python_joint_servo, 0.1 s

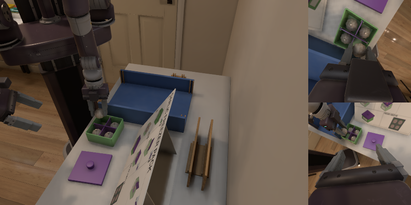R joints 23 43 5 122 67 46 17, 391 -167 245, 11 67 -73, 98 -20 -4, 94. L joints -29 32 50 103 -1 -18 1, 327 39 101, 18 -11 -98, -48 -87 1, 41. Torso joints 849. Base. Camera 1029 -83 751, -65 36 -67, 49 87 -2
right.servo_j([0.394, 0.745, 0.091, 2.127, 1.163, 0.806, 0.298])
right.gripper.move(0.094)
left.servo_j([-0.508, 0.565, 0.877, 1.792, -0.015, -0.309, 0.018])
left.gripper.move(0.041)
torso.move(0.849)
base.move(0.000, 0.000, 0.000)

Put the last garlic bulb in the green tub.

right.servo_j([0.394, 0.746, 0.090, 2.126, 1.162, 0.807, 0.299])
left.servo_j([-0.509, 0.578, 0.878, 1.781, -0.003, -0.310, 0.006])
left.gripper.move(0.034)
